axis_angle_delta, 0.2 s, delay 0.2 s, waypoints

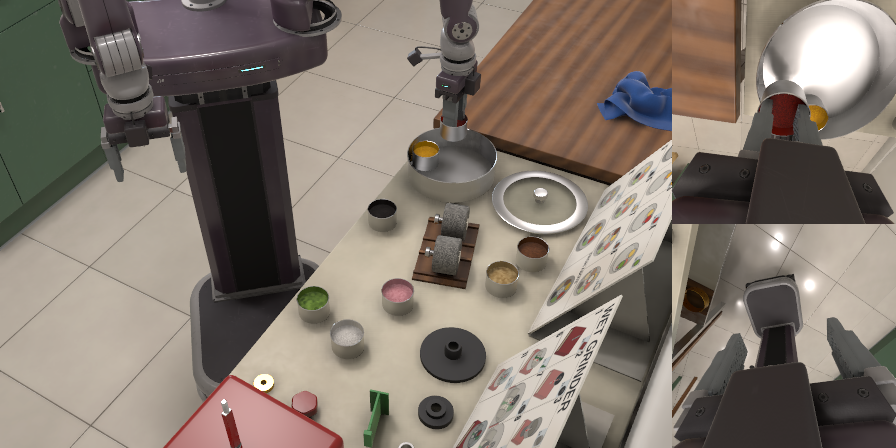R 327 -123 256, 0 0 -100, 0 -100 0, 94. L 117 471 103, 0 0 -100, 75 -66 0, 27. Camera 1374 61 1070, -72 8 -69, 17 98 -5

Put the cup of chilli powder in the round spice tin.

right position: 0.0 0.0 0.0; rotation: 0.16 0.04 -0.99 0.5
left position: 0.2 -0.1 -1.5; rotation: 0.96 0.27 0.12 0.4; gripper: 2.9
